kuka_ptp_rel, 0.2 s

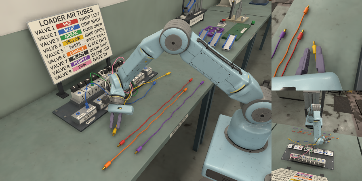R joints -15 48 -4 93 39 81 19, 556 260 879, -27 74 -61, 94 33 -1, 18. Torso joints 469. Base. Camera 160 735 1472, 42 -71 -57, -87 -49 -3

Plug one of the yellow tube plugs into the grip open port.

PTP_REL {A1 -0.13, A2 0.92, A3 0.26, A4 0.14, A5 0.75, A6 -0.90, A7 -0.65}
